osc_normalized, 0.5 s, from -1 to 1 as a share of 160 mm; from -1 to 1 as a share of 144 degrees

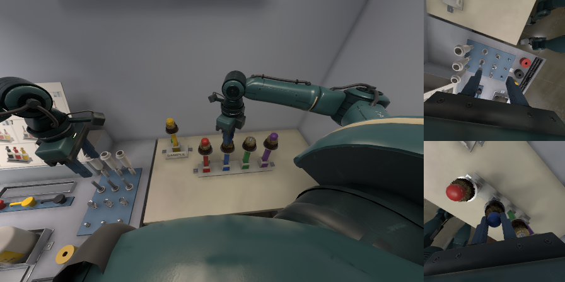R 406 -302 204, 0 0 -100, 43 -90 1, 27. L 486 119 259, 0 0 -100, -94 34 0, 54. Base. Head -31 47. Camera 97 -41 619, 58 -35 -73, -52 -85 0

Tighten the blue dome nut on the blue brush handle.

[0.000, 0.000, 0.000, 0.004, -0.001, -0.400, 0.68, 0.000, 0.000, 0.000, 0.000, 0.000, 0.000, 0.02, 0.000, 0.000, 0.000, 0.000, 0.000]
